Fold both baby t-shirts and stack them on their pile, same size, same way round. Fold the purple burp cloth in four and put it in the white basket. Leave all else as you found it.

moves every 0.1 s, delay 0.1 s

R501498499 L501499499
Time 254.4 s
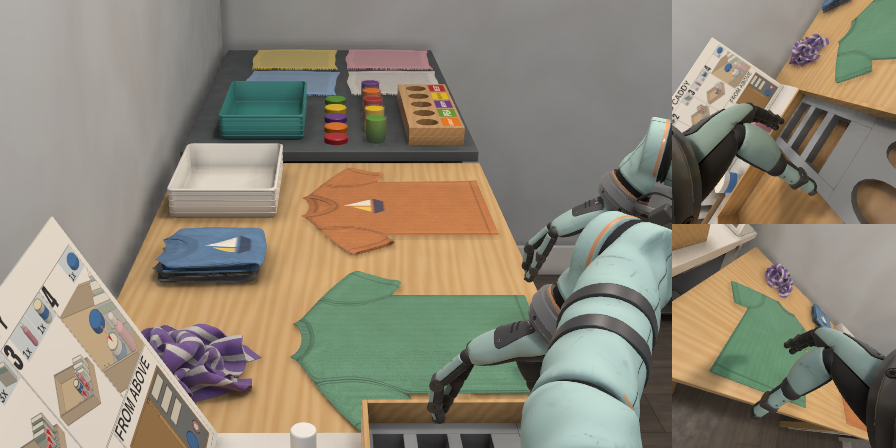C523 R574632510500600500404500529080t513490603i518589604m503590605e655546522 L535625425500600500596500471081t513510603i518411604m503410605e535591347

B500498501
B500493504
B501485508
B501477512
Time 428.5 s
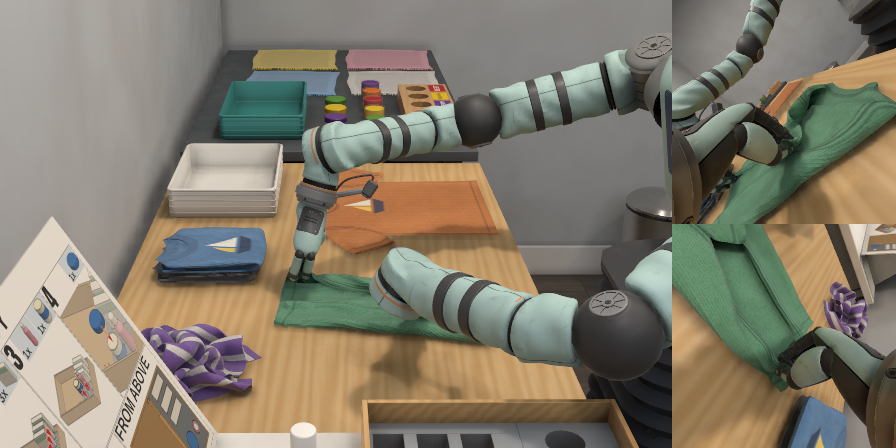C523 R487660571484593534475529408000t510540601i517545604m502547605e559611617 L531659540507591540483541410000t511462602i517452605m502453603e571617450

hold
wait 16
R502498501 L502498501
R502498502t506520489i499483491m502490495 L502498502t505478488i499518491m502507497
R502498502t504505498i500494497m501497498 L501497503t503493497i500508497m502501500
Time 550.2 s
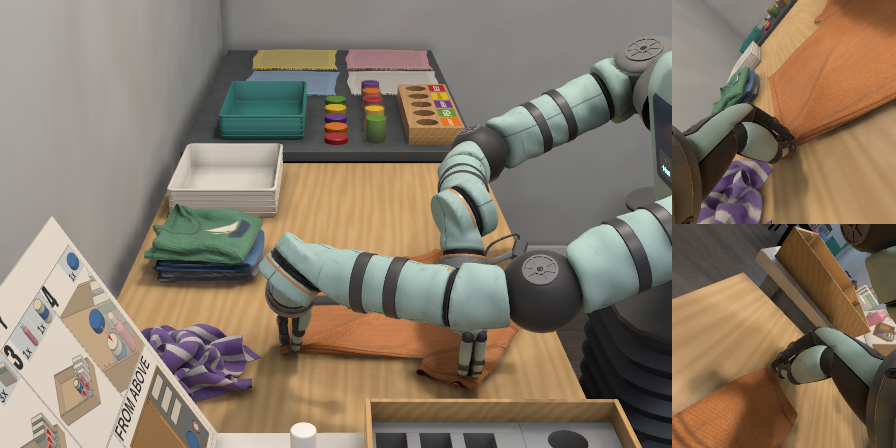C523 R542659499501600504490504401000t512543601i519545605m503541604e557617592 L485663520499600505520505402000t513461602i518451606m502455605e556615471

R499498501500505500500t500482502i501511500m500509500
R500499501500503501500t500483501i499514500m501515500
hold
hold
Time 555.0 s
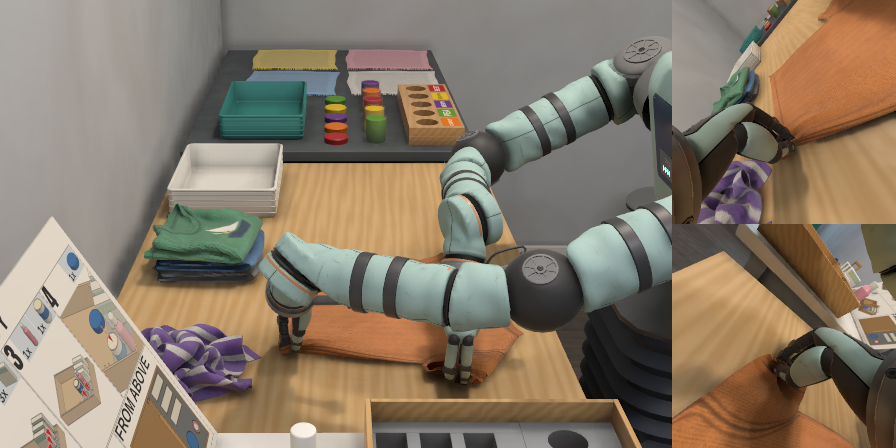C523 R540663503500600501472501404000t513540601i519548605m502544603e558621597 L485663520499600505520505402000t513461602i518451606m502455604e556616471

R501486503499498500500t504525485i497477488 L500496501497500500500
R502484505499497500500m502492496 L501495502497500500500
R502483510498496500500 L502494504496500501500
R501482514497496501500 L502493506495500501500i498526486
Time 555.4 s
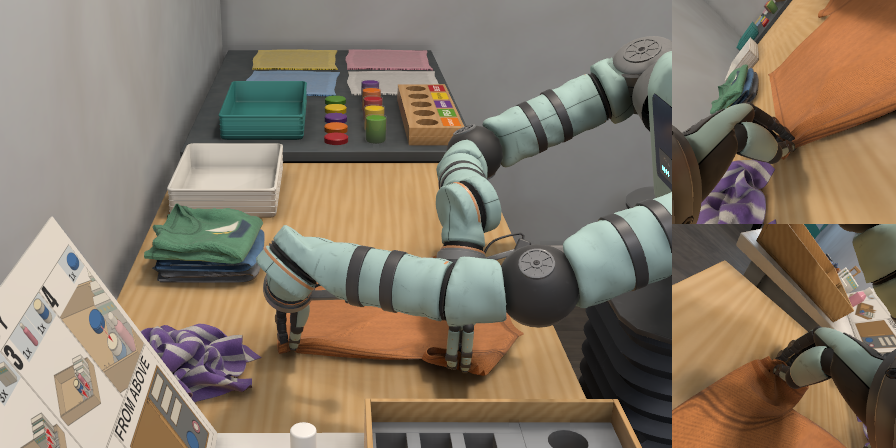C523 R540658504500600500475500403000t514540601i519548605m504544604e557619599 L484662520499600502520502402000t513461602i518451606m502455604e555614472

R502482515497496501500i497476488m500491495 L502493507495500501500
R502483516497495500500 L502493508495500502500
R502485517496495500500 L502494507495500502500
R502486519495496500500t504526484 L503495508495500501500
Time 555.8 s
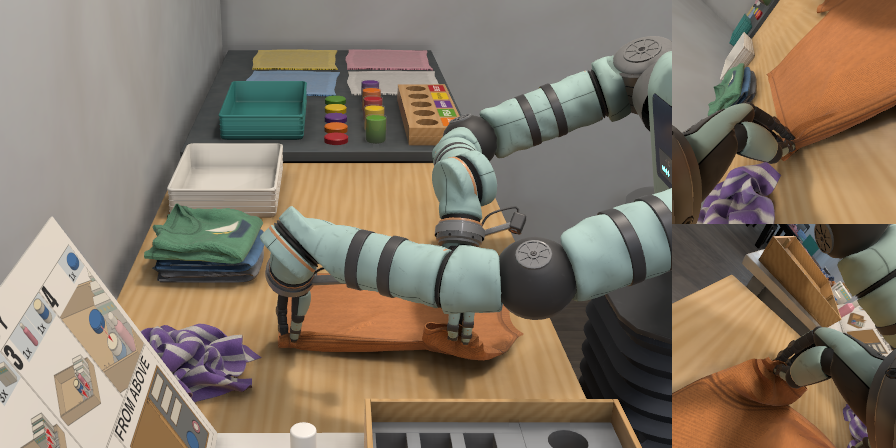C523 R540651510499600496482496402000t513540602i519548606m503544604e556617607 L484660522497600494520495402000t514461602i518451606m502455604e555612473

R502487520495496500500m502491495 L503495509495501501500
R501488520496495501500 L502495509495501501500
R502491519496495501500e506506519 L502496509496501501500
R502494519495496500500 L502497509496501501500
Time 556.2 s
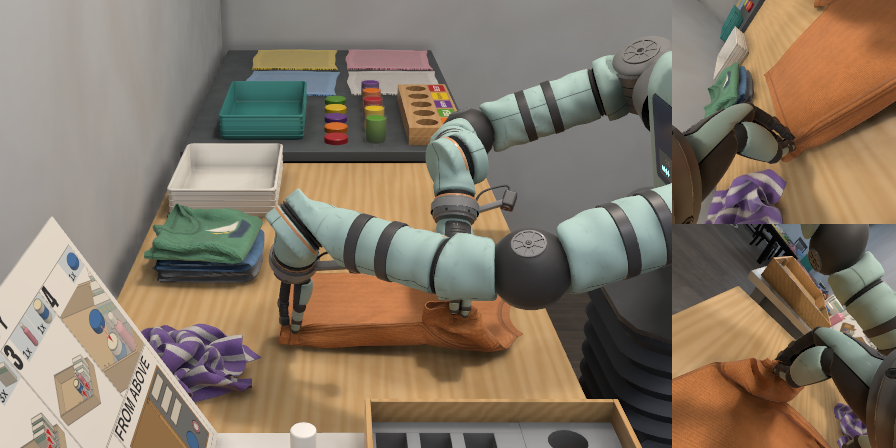C523 R541646519498599489489488401000t514540602i519548606m505545604e557617617 L484658526496599487520488403000t514461602i519451606m502455604e553610475

R502496519496496500500 L502497509495501500500
R502497519496495500500 L502497509495501500500
R502500520495495500500 L502498509495502501500
R501503522495495500500 L502499508495502502500
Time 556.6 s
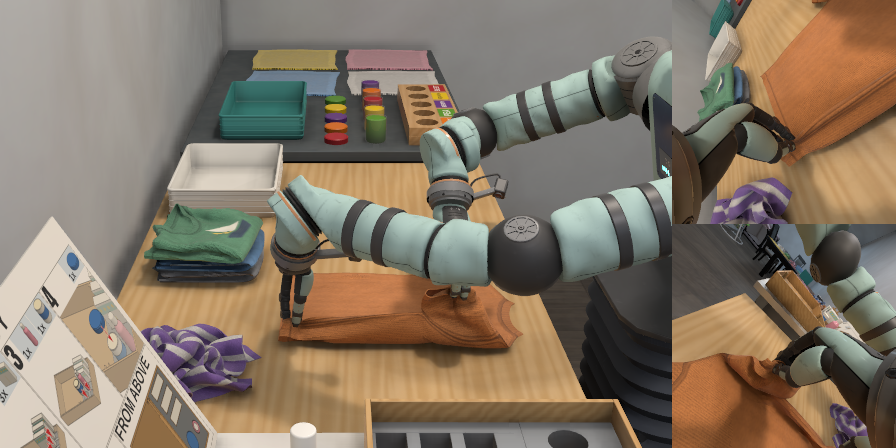C523 R541644527499598482496482402000t515540602i519548606m506545605e560620626 L485658529495598480518481403000t514461602i519451606m502455604e552608480

R501504522496495500500 L503500508495501502500i497526487
R502505521496496499500 L503500508495501501500
R502507517497497499500 L502500506496501500500
R502508514497497500500 L502500506497501500500m502510495
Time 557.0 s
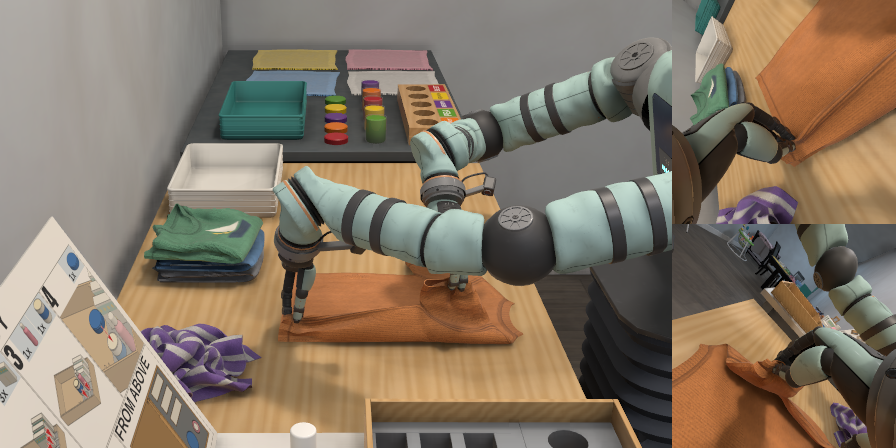C523 R541646536501597474502474403000t515540602i519548606m506545605e566624635 L485658533492596473516474405000t514461602i519452606m502455604e552607484

R501508512497497500500 L502500505497501501500i497526486
R501508512497497500500 L502500504497501501500
R502508512498496500500 L502500504497501500500
R502509512498497499500 L502500504497501500500
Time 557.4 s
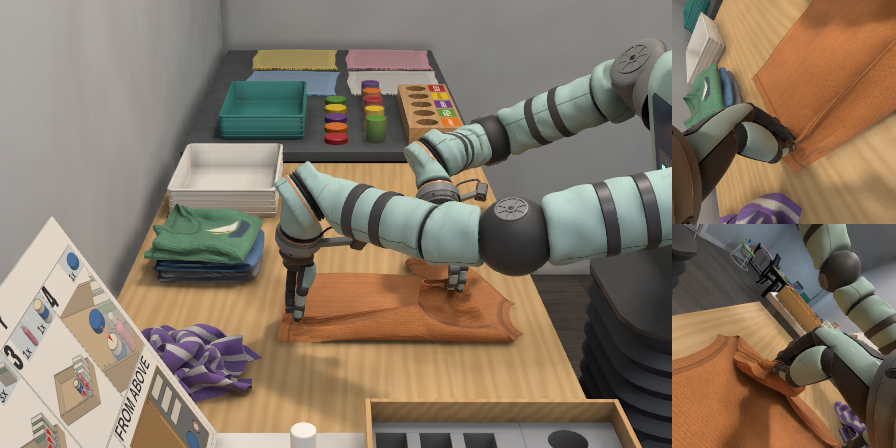C523 R542650542502595470507470405000t515540602i519548606m506545605e571627640 L485659535491594468515470406000t514461602i519452606m504456605e551606488

R501510511497497499500 L502500504497502501500
R501510510496496500500 L502501503498502501500
R502510510497496500500 L502501502498501501500
R502510510497497499500 L503501502498501501500
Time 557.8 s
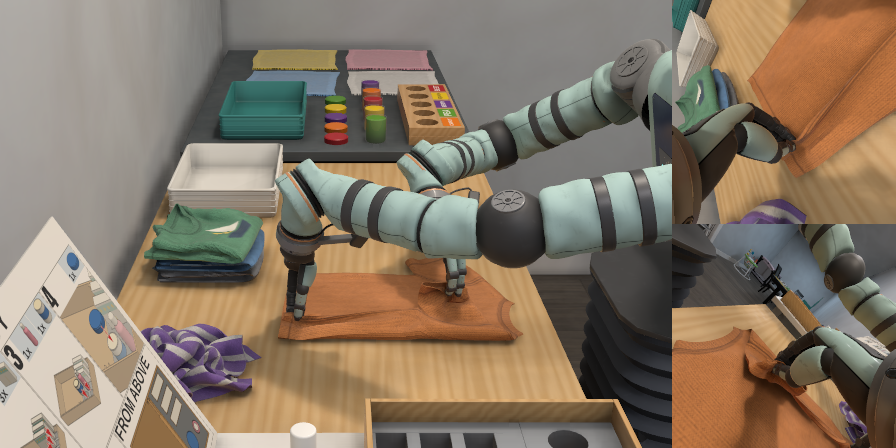C523 R542655547504594466512465407000t515539602i519548606m506545604e575631643 L485660537490593465513466407000t514461602i519452606m505456605e551606491

R501510509497498499500 L503500502498501500500
R501509506498498500500 L502500502498500500500
R501504503
Ri497476487 L502498499
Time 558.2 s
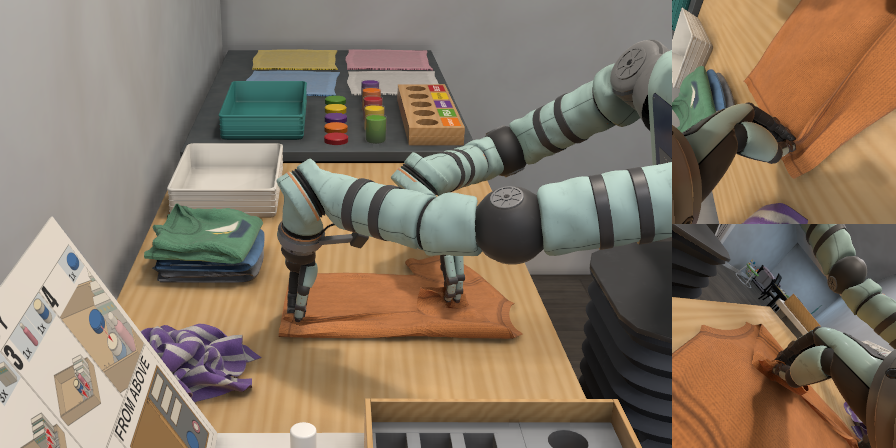C523 R542660551507592462515461409000t515540602i519548606m506545605e579634644 L485661538489592462513463408000t514461602i519452606m505456605e551606494

hold
hold
hold
hold
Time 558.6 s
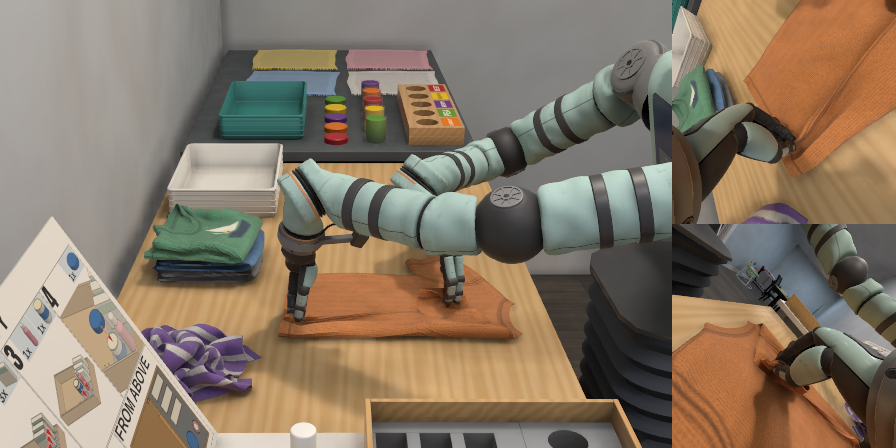C523 R542660551507592462515461409000t515539602i519548606m506545604e579634644 L485661538489592462513463408000t514461602i519452606m505456605e551606494

R501499499 L502498498
R501499498
hold
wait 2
R500499501504500501500t503525485i497477488 L502499500504500499500t503474484i497525487
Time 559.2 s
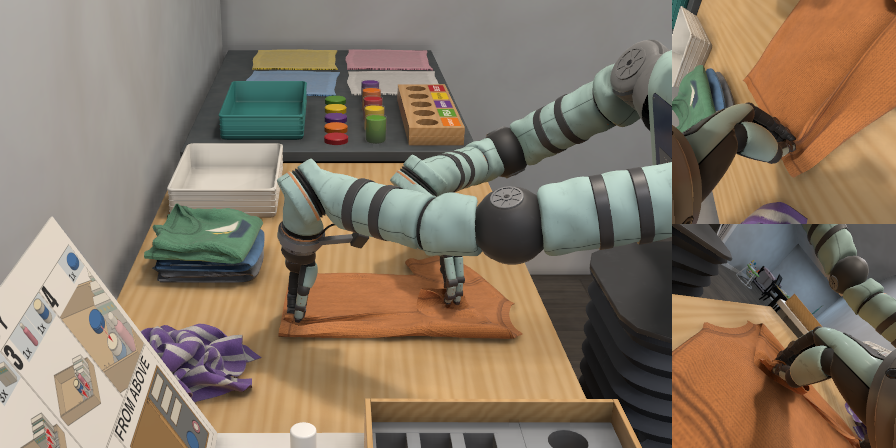C523 R542660551507592462515461409000t515539602i519548606m506545604e579634644 L485661538489592462513463408000t514461602i519452606m505456605e551606493

R499500502508500501500t501514493i498484493m498494497 L502499500508500499500t501484492i498517492m499505497
R499500502511500502500t499495501i499499498m498504500 L502499500511499500500t499504500i499502498m499495500
R500499502513500503500t498491503i498501500m499504501 L502499501513499500500t499508502i499500499m499496501e501506487
R500498502514500503500t497483503i497507500m499510501 L501498502514500500500t498515502i498494499m500491500
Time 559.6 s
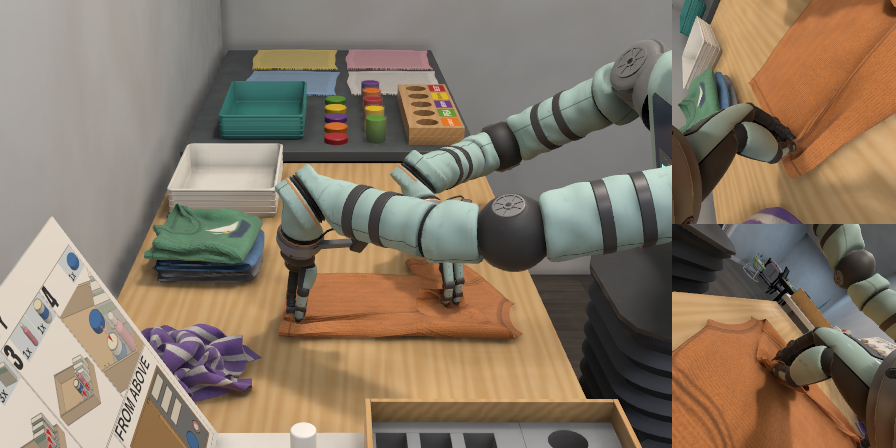C523 R542661552505596472516471406000t515539602i521548606m504545604e576631644 L485661538490595471513472405000t514462602i519452606m503454605e552608490

R500498502513500502500t498488502i498504500m499505501 L501498502514500500500t499512502i499496500m500496500
R500497502513500502500t499490500i499507500m499507500 L501498502514500500500t499511501i500492500m500493500
R501497502514500502500t500491500i500509500m500508500 L501498502514500500500t500509500i500491500m500491500
R501497504512500502500 L502498504513500500500
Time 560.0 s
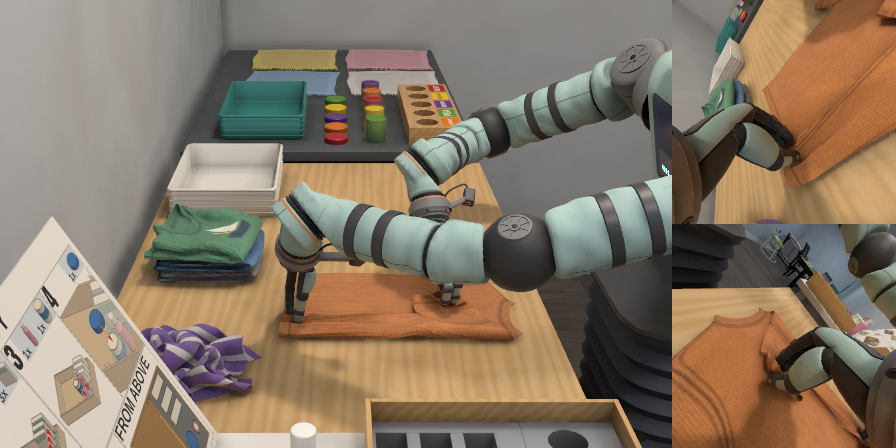C523 R541661554502600491516491402016t512524605i517553605m503553605e570623643 L485661540491599491513493401016t512476605i517447605m503447605e553611485

R502498506510500502500t501496500 L502498505510500501500m500495500
R502498508507500501500i500501500 L502498507506500501500
R501498510505500501500 L502498508503500501500
R501498510 L502498509
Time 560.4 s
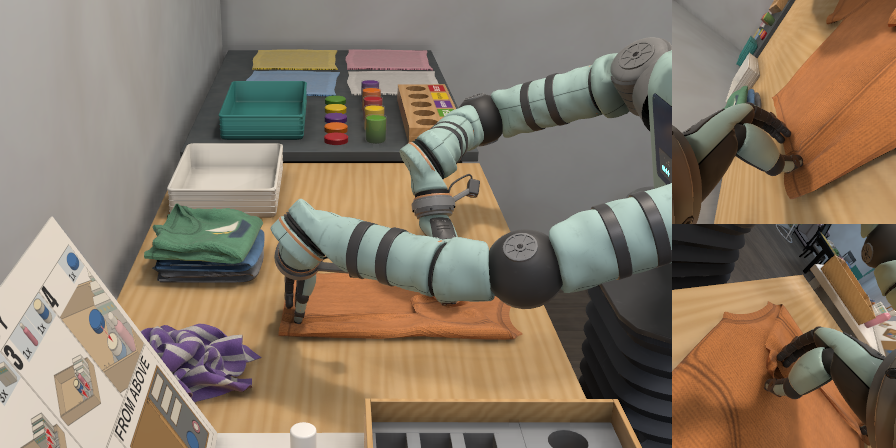C523 R541660557499600507516507402029t513518605i518561606m503560605e566618642 L485661543490599506513508401030t512482604i517439605m503439605e554615483

R501497510 L502497509
R501494509499500500500 L502494508500500499500
R501491508498500500500 L502490506499500498500
R501488506498500500500 L502487504498500497500
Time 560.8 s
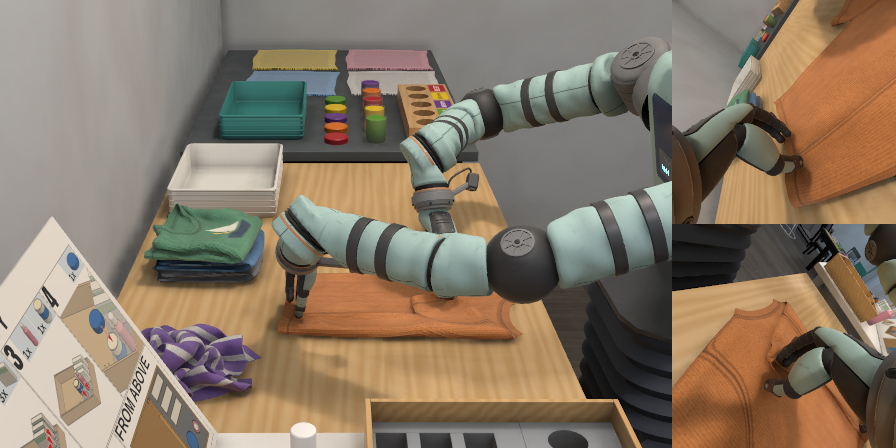C523 R541659561499600508516508402029t513518605i518560606m504561605e567616645 L485660547491599507513509401030t512482604i517439605m503439605e554614486

R501485503498500499500 L501485503498500497500
R501484502498500499500 L501484501498500498500
R501485501498500500500 L502485501498500498500
R501490500 L502490500
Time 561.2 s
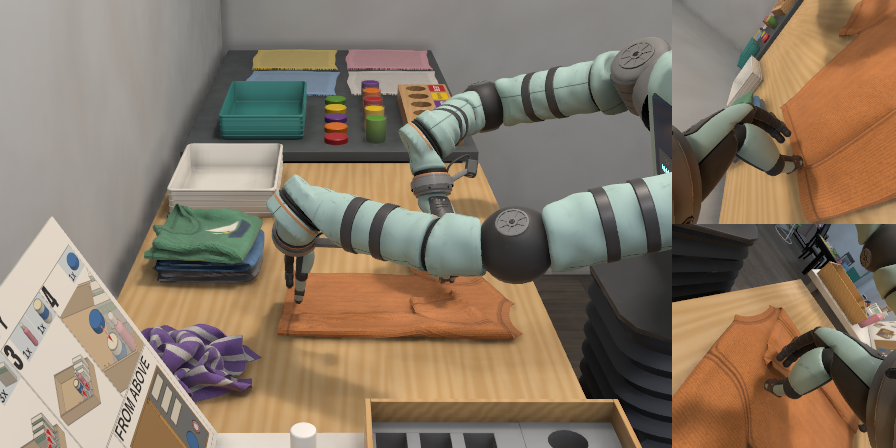C523 R541654563500600505516505401029t513518605i518560606m504561605e568613648 L485655549495600504513505401030t512482604i517439605m503439605e552609489

hold
hold
hold
B500496500
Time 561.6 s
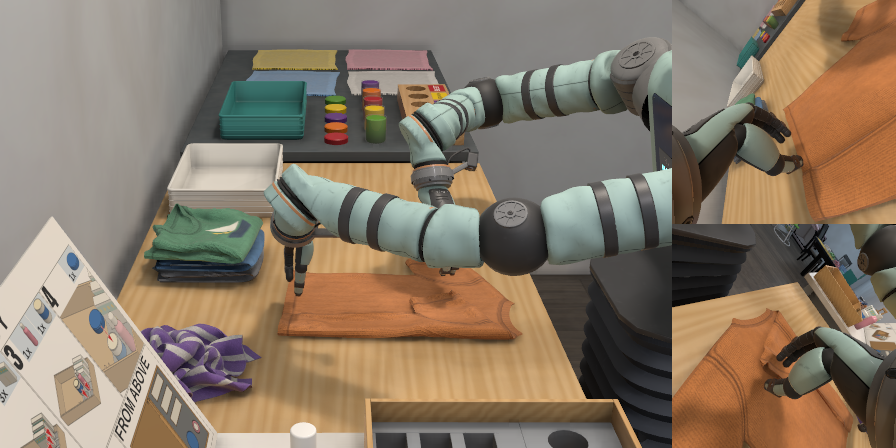C523 R541652563499600504516504401029t513518605i518560606m504561605e568612648 L485653549496600503513504401030t512482604i517439605m503439605e552608490

B500484500
B501468500
R501499506 B501456500
B501451499
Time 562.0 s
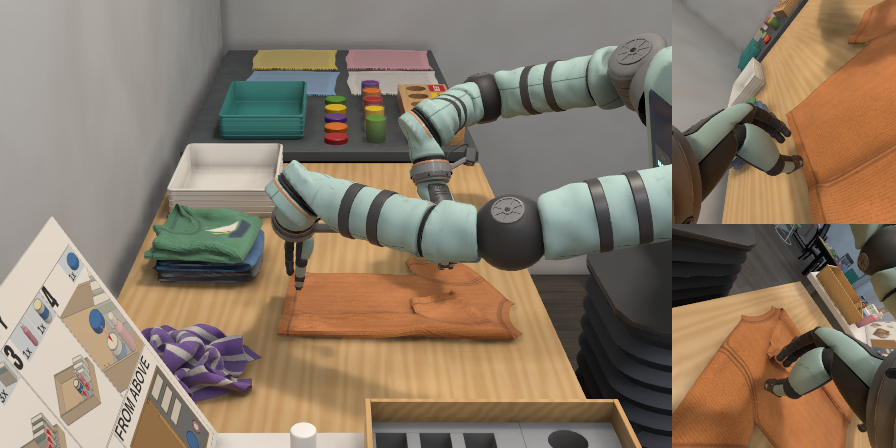C523 R541651571499600505516505401029t513518605i518560606m504561605e568612655 L485653557496600504513505401030t512482604i517439605m503439605e552608497

B500454499
B500465499
B500481500
hold
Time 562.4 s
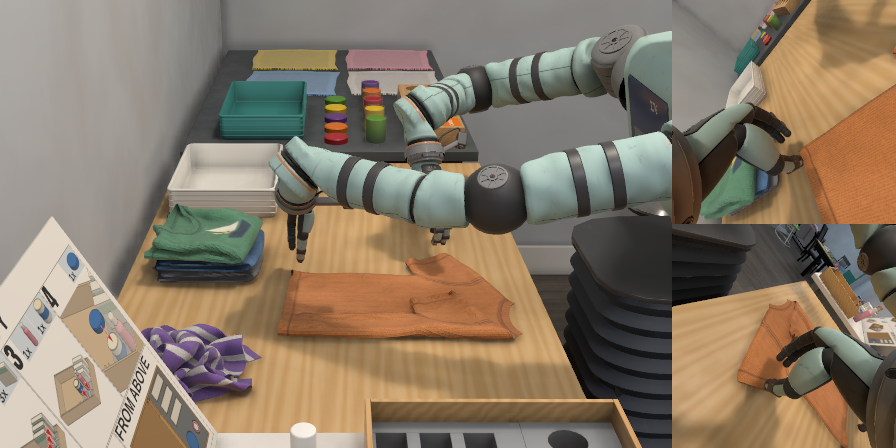C523 R541652592499600503516503401029t513518605i518560606m504561605e568612675 L485653578496600502513503401030t512482604i517439605m503439605e552608516

hold
hold
hold
hold
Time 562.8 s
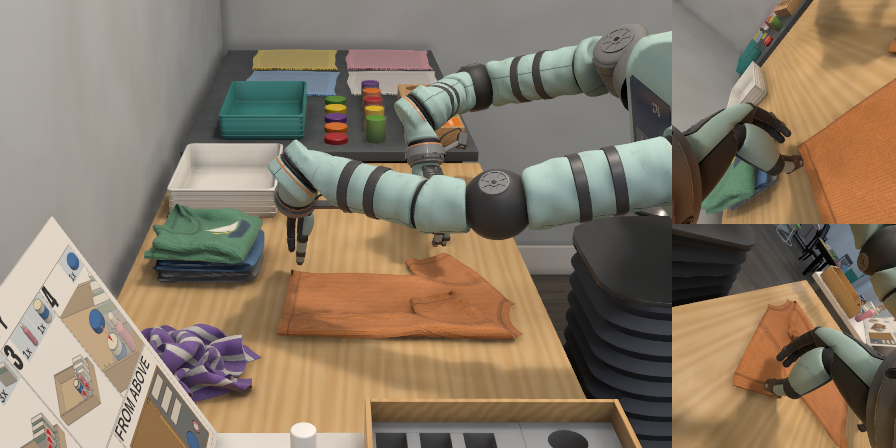C523 R541652590499600505516505401029t513518605i518560606m504561605e568612676 L485653575496600504513504401030t512482604i517439605m503439605e552608517

hold
hold
hold
R501505502498496500500t500499500i500501500m500501500 L503503501499501499500i500499500
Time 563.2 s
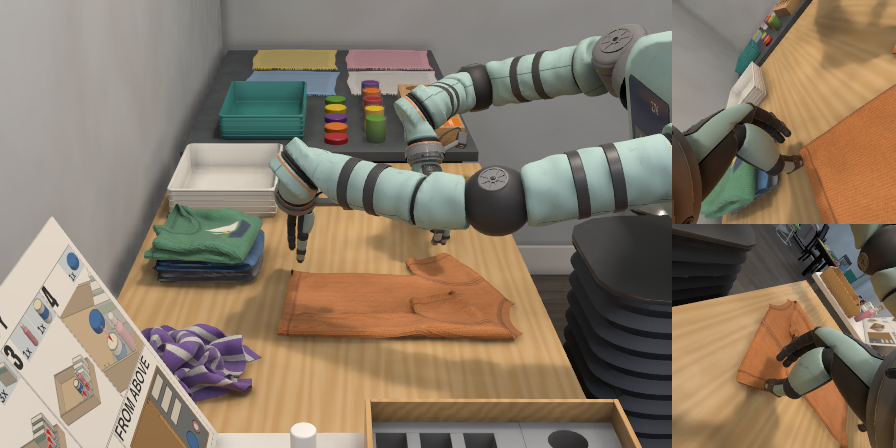C523 R541652591499600504516504401029t513518605i518560606m504561605e568612676 L485653577496600503513504401030t512482604i517439605m503439605e552608518

R501511506496492499500 L504509504498502498500t501495500i500502500m500501500
R500513508495491499500 L505511506498502498500t500499500i500501500
R500512507496491499500 L505510505498502498500t501495500i500503500m500502500
R501512504498494499500 L504510502498502498500t500501500i501500500m500501500
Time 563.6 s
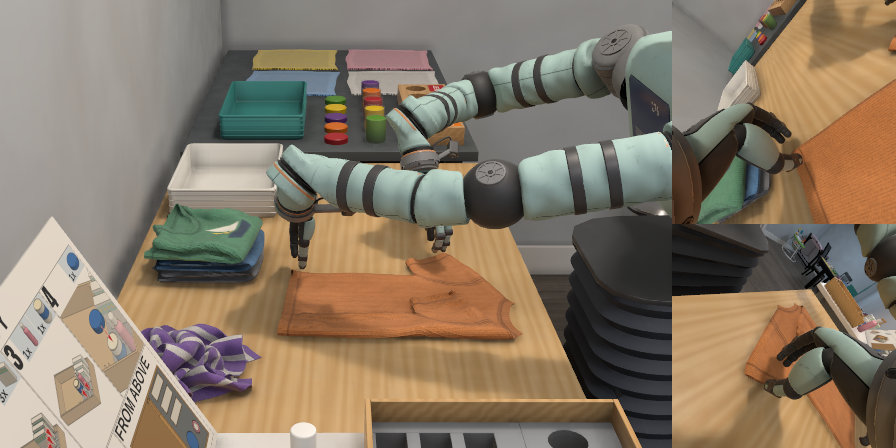C523 R541657593500600498527498404031t513518604i518561606m503562605e571616677 L486657579499600501511501401027t513480604i517440605m503440605e552607523

R501512501 L504511499
R501509499 L504508499i500499500
R501505499 L503505498
R501504499 L504503498t500501500
